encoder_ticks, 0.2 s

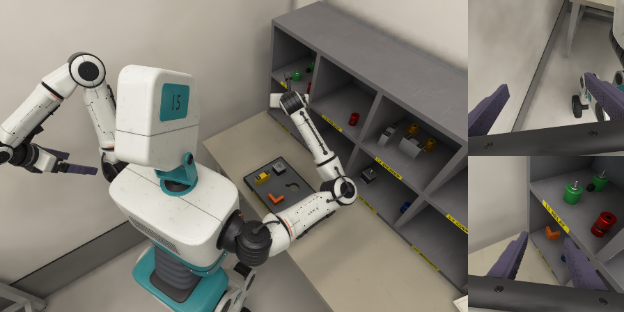R joints 81 28 -55 97 54 -76 33, 641 -53 1089, 72 37 -59, 45 -89 0, 60. L joints 159 14 26 125 31 101 15, -2 401 1101, 53 2 -85, 4 -100 0, 128. Torso joints 297. Camera -202 -383 1847, 51 36 -78, 53 -85 -5
2968,2371,1421,3157,2664,1182,2427,60,3857,2208,2345,3475,2397,3197,2213,128,297

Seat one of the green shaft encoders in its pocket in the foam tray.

3022,2273,1389,3051,2570,1137,2518,60,3857,2208,2346,3475,2397,3198,2213,128,297
